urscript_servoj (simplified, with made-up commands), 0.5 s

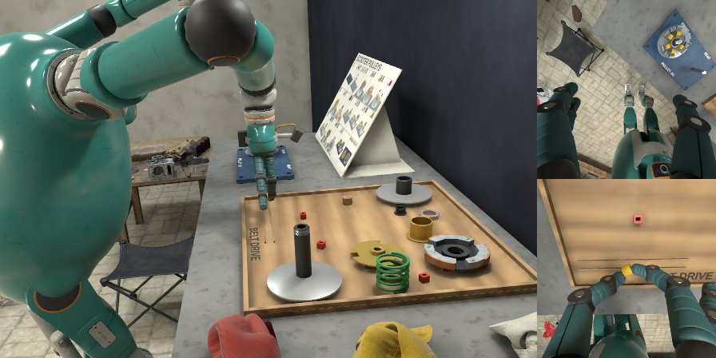R joints 64 108 -64 137 -87 69 -6, 291 -362 69, 0 0 -100, -59 -81 0, 52, tips 0 -10 145, 12 15 146, -12 103 128. L joints 107 55 -61 87 -77 109 -30, 488 148 284, 0 0 -100, 0 -100 0, 126, tips 0 75 145, 12 -74 147, -12 -74 147. Torso joints 468. Base. Camera -317 -1100 441, 60 72 -34, 75 -66 -7
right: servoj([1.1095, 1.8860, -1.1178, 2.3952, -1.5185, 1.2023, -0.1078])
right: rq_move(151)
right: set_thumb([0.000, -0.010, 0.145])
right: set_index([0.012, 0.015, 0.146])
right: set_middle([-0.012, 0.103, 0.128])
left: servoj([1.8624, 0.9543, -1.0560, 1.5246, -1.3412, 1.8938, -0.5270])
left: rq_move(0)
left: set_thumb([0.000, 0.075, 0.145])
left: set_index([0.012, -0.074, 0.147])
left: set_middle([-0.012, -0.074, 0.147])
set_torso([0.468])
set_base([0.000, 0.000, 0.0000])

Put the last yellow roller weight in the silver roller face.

right: servoj([1.2636, 1.6098, -1.1263, 2.2975, -1.5435, 1.3706, -0.3040])
right: rq_move(180)
right: set_thumb([0.000, -0.006, 0.144])
right: set_index([0.012, 0.011, 0.145])
left: servoj([1.8578, 0.9531, -1.0573, 1.5229, -1.3420, 1.8914, -0.5292])
set_base([0.000, 0.000, 0.0002])
